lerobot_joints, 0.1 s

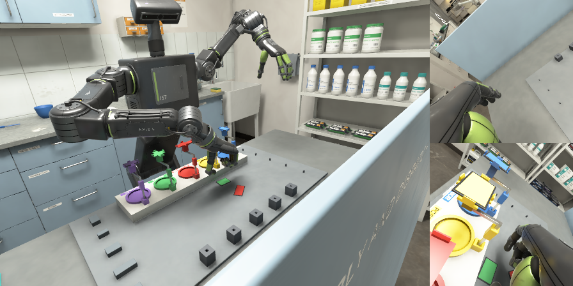R joints 78 41 -86 95 102 -55 -37, 475 -77 50, 0 1 -100, 11 99 1, 33, tips 15 13 109, 15 80 111, 6 43 74, -10 40 66, -21 39 59. L joints -7 129 28 123 103 -57 53, 414 258 299, 0 0 -100, -100 0 0, 96, tips 15 12 123, 21 -106 124, 4 -106 125, -13 -107 122, -28 -104 102. Torso joints 440. Base. Camera 961 -511 423, -70 59 -39, 66 75 -6
{"right_j1.pos": 77.9, "right_j2.pos": 40.5, "right_j3.pos": -86.4, "right_j4.pos": 94.8, "right_j5.pos": 101.9, "right_j6.pos": -54.5, "right_j7.pos": -36.8, "right_grip.pos": 35, "right_thumb_x.pos": 14.9, "right_thumb_y.pos": 13.4, "right_thumb_z.pos": 109.2, "right_index_x.pos": 15.5, "right_index_y.pos": 80.2, "right_index_z.pos": 110.5, "right_middle_x.pos": 6.4, "right_middle_y.pos": 43.3, "right_middle_z.pos": 74.0, "right_ring_x.pos": -9.6, "right_ring_y.pos": 40.2, "right_ring_z.pos": 66.4, "right_little_x.pos": -21.3, "right_little_y.pos": 39.1, "right_little_z.pos": 59.2, "left_j1.pos": -7.0, "left_j2.pos": 128.9, "left_j3.pos": 27.9, "left_j4.pos": 123.4, "left_j5.pos": 102.5, "left_j6.pos": -57.1, "left_j7.pos": 53.5, "left_grip.pos": 100, "left_thumb_x.pos": 15.0, "left_thumb_y.pos": 12.0, "left_thumb_z.pos": 123.1, "left_index_x.pos": 21.1, "left_index_y.pos": -105.6, "left_index_z.pos": 124.2, "left_middle_x.pos": 4.0, "left_middle_y.pos": -106.2, "left_middle_z.pos": 125.3, "left_ring_x.pos": -12.6, "left_ring_y.pos": -106.9, "left_ring_z.pos": 121.5, "left_little_x.pos": -28.2, "left_little_y.pos": -104.4, "left_little_z.pos": 102.2, "t1.pos": 440.0, "forward.pos": 0.0, "left.pos": 0.0, "turn_left.pos": 0.0}

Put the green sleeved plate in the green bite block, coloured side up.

{"right_j1.pos": 77.0, "right_j2.pos": 40.5, "right_j3.pos": -86.6, "right_j4.pos": 94.5, "right_j5.pos": 101.2, "right_j6.pos": -53.7, "right_j7.pos": -37.1, "right_grip.pos": 35, "right_thumb_x.pos": 15.3, "right_thumb_y.pos": 13.8, "right_thumb_z.pos": 108.7, "right_index_x.pos": 15.7, "right_index_y.pos": 79.8, "right_index_z.pos": 109.9, "right_middle_x.pos": 6.4, "right_middle_y.pos": 43.6, "right_middle_z.pos": 73.6, "right_ring_x.pos": -9.6, "right_ring_y.pos": 40.2, "right_ring_z.pos": 66.5, "right_little_x.pos": -21.1, "right_little_y.pos": 39.5, "right_little_z.pos": 58.8, "left_j1.pos": -7.0, "left_j2.pos": 128.9, "left_j3.pos": 28.0, "left_j4.pos": 123.3, "left_j5.pos": 102.6, "left_j6.pos": -57.2, "left_j7.pos": 53.4, "left_grip.pos": 100, "left_thumb_x.pos": 15.0, "left_thumb_y.pos": 12.0, "left_thumb_z.pos": 123.1, "left_index_x.pos": 21.1, "left_index_y.pos": -105.6, "left_index_z.pos": 124.2, "left_middle_x.pos": 4.0, "left_middle_y.pos": -106.2, "left_middle_z.pos": 125.3, "left_ring_x.pos": -12.6, "left_ring_y.pos": -106.9, "left_ring_z.pos": 121.5, "left_little_x.pos": -28.2, "left_little_y.pos": -104.4, "left_little_z.pos": 102.2, "t1.pos": 439.9, "forward.pos": 0.0, "left.pos": 0.0, "turn_left.pos": 0.0}
